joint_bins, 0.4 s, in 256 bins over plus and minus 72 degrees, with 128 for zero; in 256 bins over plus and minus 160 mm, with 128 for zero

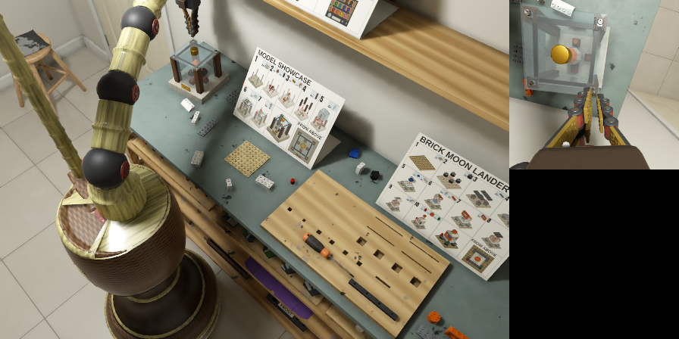R joints -40 54 7 39 0 80 -166, 656 532 213, -1 0 -100, -44 90 0, 8. Torso joints 212. Base. Camera -55 -830 1298, 35 47 -81, 79 -61 -1

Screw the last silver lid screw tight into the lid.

128 129 128 127 128 128 128 0 128 128 128 128
